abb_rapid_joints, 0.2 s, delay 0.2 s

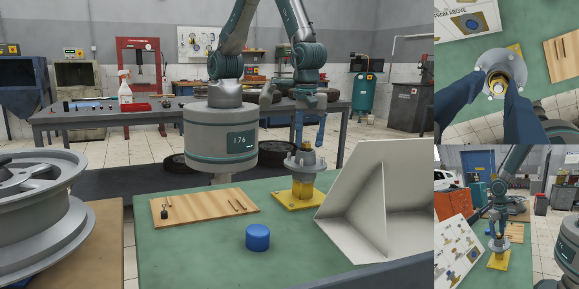R joints 5 32 115 0 32 -134, 516 -44 186, 0 0 -100, -77 -63 0, 38. Torso joints 262. Base. Camera 1096 -707 418, -82 51 -27, 53 85 0
MoveAbsJ [5.2,32.1,115.4,-0.1,32.3,-134.3], vmax, fine, tool0;
g_MoveTo 38.1;
Set_torso [262.0];
Set_base [0.0,0.0,0.0];

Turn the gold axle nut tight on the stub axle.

MoveAbsJ [5.2,32.2,115.3,-0.1,32.3,-133.8], vmax, fine, tool0;
g_MoveTo 0.1;
